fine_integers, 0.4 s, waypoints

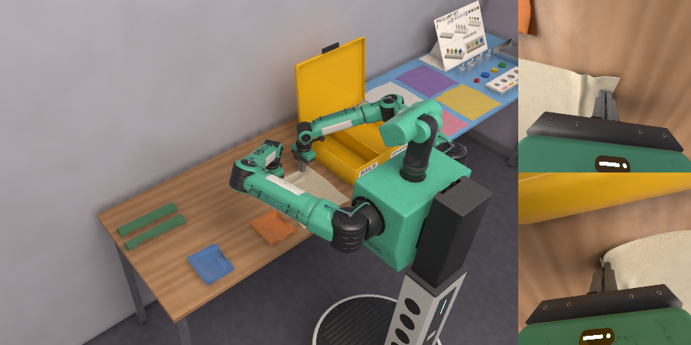R 661 -112 13, 0 0 -100, -100 1 0, 3. L 662 65 14, 1 -1 -100, 100 -1 1, 2. Base. Camera -554 1061 1519, 59 -45 -67, -62 -79 -1
66131,-11199,1346,-22116,22236,-19,267,66247,6538,1353,22266,21971,-2,192,0,0,0

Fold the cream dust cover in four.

65792,-11236,949,-22185,22288,-77,578,65880,6566,1055,22207,22039,-18,569,-2,-46,-2
